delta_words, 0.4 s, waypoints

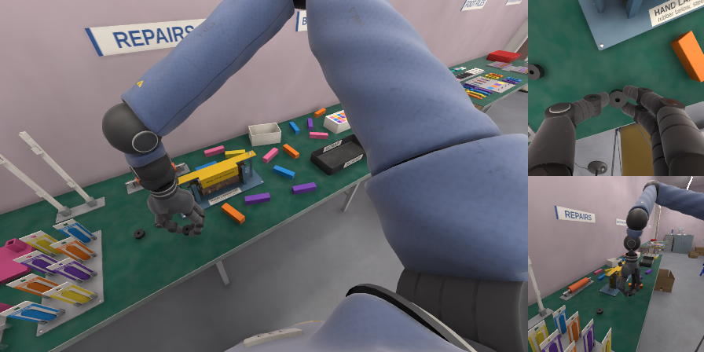R -241 547 317, 0 100 0, 99 0 12, 20, tips 0 -22 176, 15 21 177, -15 20 177. Base. Camera 1371, 0 71 71, 100 0 0

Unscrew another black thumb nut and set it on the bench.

R left 1 down 32 near 3 cw 1 close 15t500518493i500485495m500488496
